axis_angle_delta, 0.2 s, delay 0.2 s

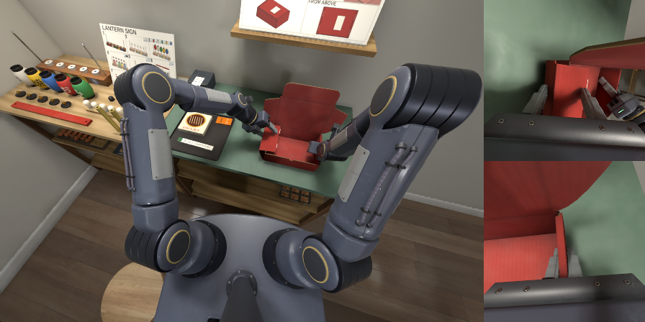R 501 -295 24, 58 -11 -81, -20 -98 0, 9. L 538 -71 72, 9 -65 -76, -13 -76 64, 57. Base. Head 5 60. Camera 39 6 672, 50 4 -87, 9 -100 0

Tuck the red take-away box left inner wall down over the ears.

right position: 0.1 0.0 -0.4; rotation: -0.15 -0.95 -0.28 2.1; gripper: 0.7
left position: -0.4 -2.5 -0.6; rotation: 0.98 -0.19 0.01 20.5; gripper: 5.6
base: 0.0 0.0 0.0
